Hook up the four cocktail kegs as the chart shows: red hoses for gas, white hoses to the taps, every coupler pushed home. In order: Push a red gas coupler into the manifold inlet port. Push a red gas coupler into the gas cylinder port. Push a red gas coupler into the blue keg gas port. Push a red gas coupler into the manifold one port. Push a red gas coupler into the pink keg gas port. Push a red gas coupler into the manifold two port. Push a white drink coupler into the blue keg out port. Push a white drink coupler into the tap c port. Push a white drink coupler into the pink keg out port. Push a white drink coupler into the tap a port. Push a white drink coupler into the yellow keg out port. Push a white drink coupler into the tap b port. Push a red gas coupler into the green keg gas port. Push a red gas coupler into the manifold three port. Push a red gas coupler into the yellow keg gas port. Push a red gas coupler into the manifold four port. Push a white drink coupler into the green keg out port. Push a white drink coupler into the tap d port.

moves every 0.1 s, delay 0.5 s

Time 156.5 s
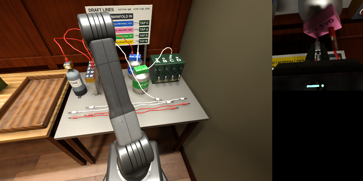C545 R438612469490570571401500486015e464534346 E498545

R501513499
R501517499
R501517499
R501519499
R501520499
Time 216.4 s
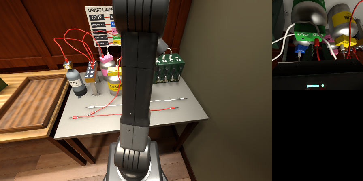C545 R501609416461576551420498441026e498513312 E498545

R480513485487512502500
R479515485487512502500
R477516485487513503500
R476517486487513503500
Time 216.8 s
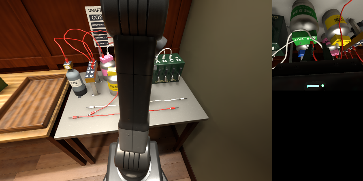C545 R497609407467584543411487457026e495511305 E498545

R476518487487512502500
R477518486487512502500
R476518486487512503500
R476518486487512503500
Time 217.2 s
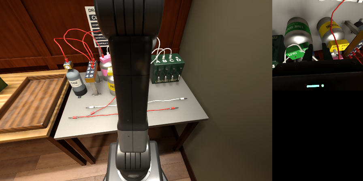C545 R488615401471590531405477478021e492511305 E498545

R476519486487512502500
R476518486487512502500
R475518486487512503500
R475519487487512503500
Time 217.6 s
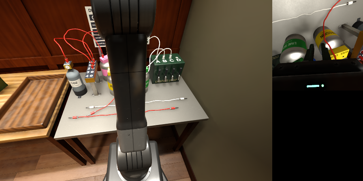C545 R478623395472594518404472502020e489512310 E498545

R476519487487512502500
R476519486487512502500
R476518486487512503500
R476518487487512503500
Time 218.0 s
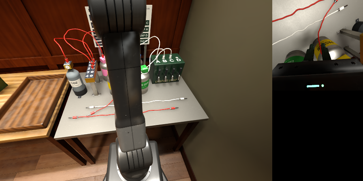C545 R468631390472596506407471523020e486514314 E498545

R476519487487512502500
R475519486487512502500
R476519486488513503500
R476519486488513503500
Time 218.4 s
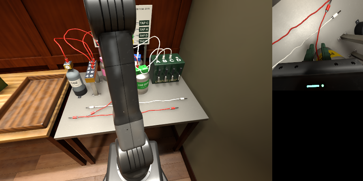C545 R456641383468594490416476548020e480518324 E498545

R476520486487512502500
R476520486487512502500
R477521485488512503500
R478521485492508502500
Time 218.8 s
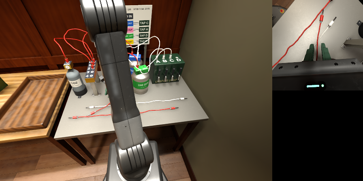C545 R445649377462590479427485567020e474523332 E498545

R479520486496504501500
R487512490
hold
R501499499
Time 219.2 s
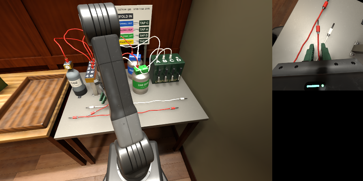C545 R434659371454584470442497581020e468529341 E498545

hold
hold
hold
hold
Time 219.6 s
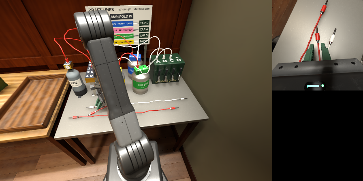C545 R428665367453582468445500583020e463533344 E498545

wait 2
R493507494500499500500
R484514488
R484516488500499500500
R488514491500499501500
R493512494
R495509496
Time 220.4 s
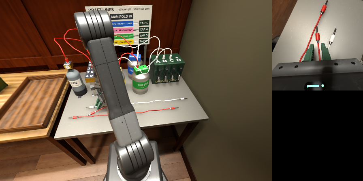C545 R426666367453582468444500583020e462533344 E498545

hold
R500501499
R501499499500500500480
hold
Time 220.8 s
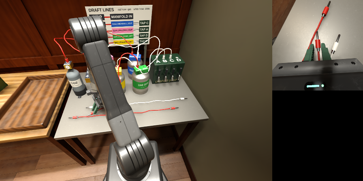C545 R421673363453582467443500582020e456538346 E498545

hold
hold
hold
hold
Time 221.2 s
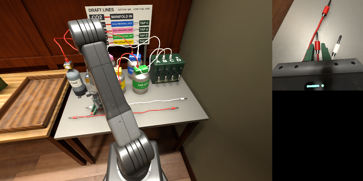C545 R420674362453582467443500582020e456539347 E498545

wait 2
R501485500
R502470501501500500500
R504460505505497498500
R505457509508495496500
R506458513511494495500
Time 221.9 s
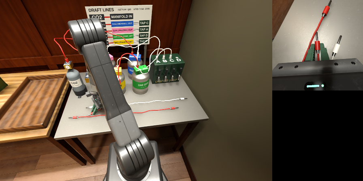C545 R420674362453582467443500582014e455539347 E498545

R507462515514492494500
R508465516515492494500
R509467517514492494500
R510469518514492493500
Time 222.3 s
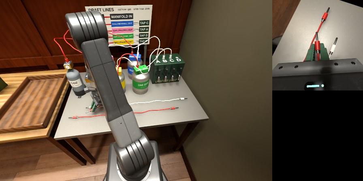C545 R421661364455584470441497581014e461528335 E498545

R510471518515492493500
R509472518515492494500
R509472518515492494500
R510473518515492493500
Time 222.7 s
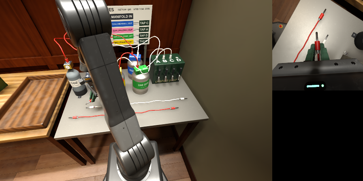C545 R424644371465592484431487572014e467519321 E498545

R510473517515492493500
R509473517515492494500
R509474517515492494500
R509475517514492494500
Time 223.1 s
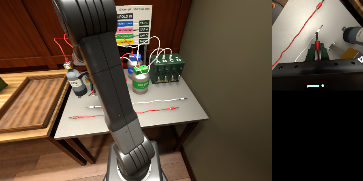C545 R428631380476597501422480559014e472515312 E498545

R508475517514492494500
R508476516515492493500
R507477516515492493500
R506478516515492494500
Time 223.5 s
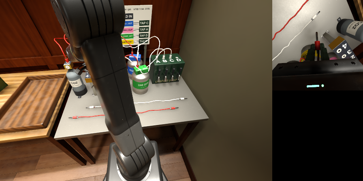C545 R432619388484597521413476543014e476513305 E498545

R504479517515492494500
R502481517515492494500
R498484518515492493500
R492489518515492493500
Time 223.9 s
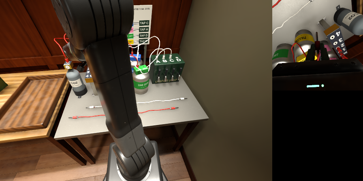C545 R436609395490591540406478527014e479511300 E498545

R486494519515492494500
R478501520515492494500
R472507520515492494500
R470515517514492495500
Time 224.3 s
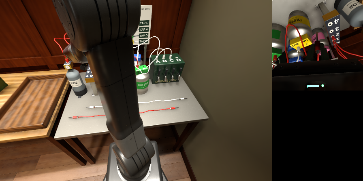C545 R437601402492583556402482512014e481511298 E498545

R472520514512493496500
R480523510507495498500
R489523506
R496514502501499500500
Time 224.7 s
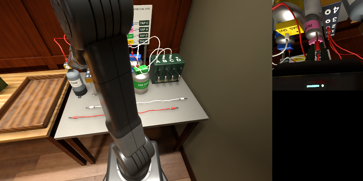C545 R429599412492567574400493495014e475513305 E498545

R500504500
hold
hold
hold
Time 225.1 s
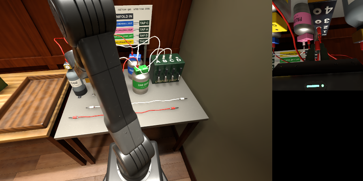C545 R418608417489557581401500486014e468517316 E498545

hold
R500504500
R500508500
R501508500
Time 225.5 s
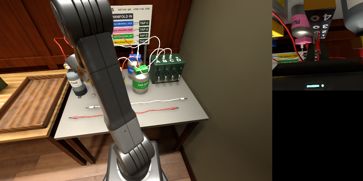C545 R417611418488557582401500486014e467518317 E498545

R501506500
R501507499501500500500
R501508499502500500500
R501505499502500500500
hold
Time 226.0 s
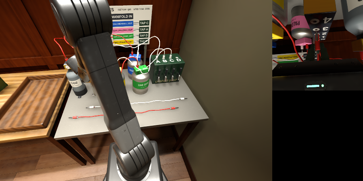C545 R417613418488556582401500486014e467519319 E498545

hold
hold
hold
hold
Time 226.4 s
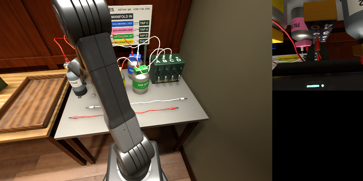C545 R417616418488555583401500486014e466520321 E498545

R501506499
R501513499
R501517500
R501517500
R501519499498500500500
R501516500
R501513499
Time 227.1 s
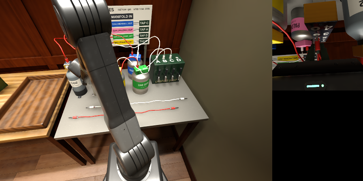C545 R417618418488554583401500486014e465521323 E498545

hold
hold
hold
R501507500
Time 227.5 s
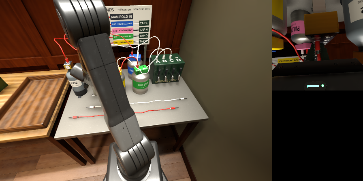C545 R417622418488553584401500486014e464522326 E498545

R501502500
R501500500
R501498500
hold
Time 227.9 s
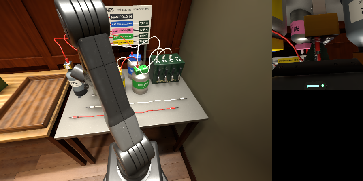C545 R417622418488552585401500486014e464522327 E498545

hold
R500498500500500500512
hold
hold
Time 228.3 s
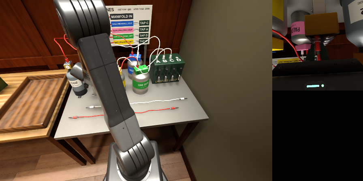C545 R417622418488555583401500486014e464522325 E498545

hold
R501499499
hold
hold
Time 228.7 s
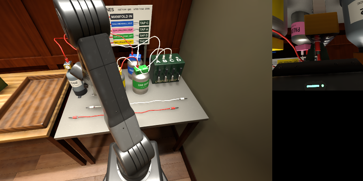C545 R417622418488555582401500486014e464522325 E498545

hold
R502494491
R504488481
R509482470
R515481464499499498500
R521486467495496494500
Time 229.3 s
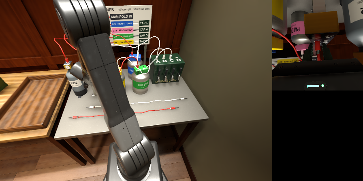C545 R417622418488555583401500486026e464522325 E498545

R525494474492493489500
R528501480491492487500
R530504483490492487494
R533507486490492487500
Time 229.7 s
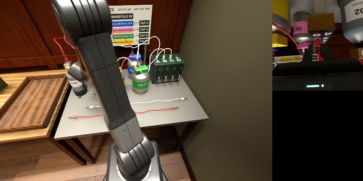C545 R420616408488555583401500486026e470516313 E498545

R535509487490492487500
R536511488490492487500
R536512489490492487500
R537513490490493486500
